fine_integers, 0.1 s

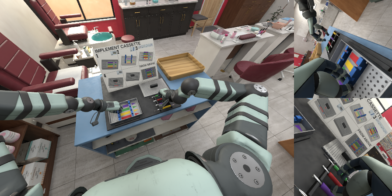R 459 -209 74, 10 1 -99, 99 8 10, 22, tips 12 22 104, 20 57 106, 5 57 105, -8 34 55. L 461 80 42, 18 -4 -98, -8 100 -6, 7, tips 12 -30 104, 20 -50 105, 6 -50 105, -8 -36 47. Base. Camera 126 -20 594, 57 -16 -81, -26 -96 0
45865,-20923,7387,20813,22553,1197,2235,1240,2191,10432,1997,5688,10558,493,5684,10482,-826,3386,5545,46096,8011,4228,-1219,29548,-712,746,1228,-2965,10447,1950,-4977,10502,551,-4966,10519,-843,-3577,4656,0,0,0

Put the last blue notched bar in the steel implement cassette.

45840,-20974,7375,20815,22556,1202,2253,1249,2115,10400,1999,5718,10489,491,5675,10483,-825,3386,5555,46032,8081,3671,-1214,29559,-727,0,1273,-4111,10062,1890,-4492,10344,511,-4381,10303,-840,-3534,4690,-3,0,3
